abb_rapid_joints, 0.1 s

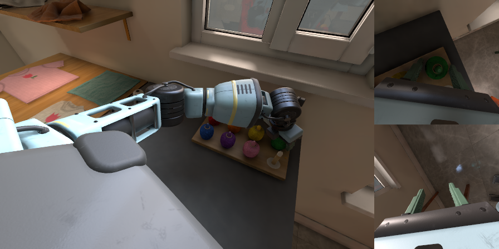R joints 88 84 -121 132 -2 -47 5, 312 -376 655, 48 0 -87, -87 1 -48, 60. L joints 102 20 -76 70 -121 68 31, 689 91 798, 40 -16 -90, -34 -94 2, 64. Torso joints 360. Base. Head 46 46. Camera 187 58 1263, 49 50 -72, 72 -70 0
T_ROB_R: MoveAbsJ [88.4,84.4,-120.7,132.1,-2.2,-46.7,5.0], vmax, fine, tool0;
T_ROB_R: g_MoveTo 60.4;
T_ROB_L: MoveAbsJ [101.6,19.6,-76.4,70.2,-121.0,67.6,30.8], vmax, fine, tool0;
T_ROB_L: g_MoveTo 64.3;
Set_torso [360.3];
Set_base [0.0,0.0,0.0];
Set_head [45.8,45.8];

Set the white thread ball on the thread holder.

T_ROB_L: MoveAbsJ [102.6,19.9,-75.9,71.1,-120.5,68.9,31.0], vmax, fine, tool0;
Set_base [0.0,0.1,0.0];
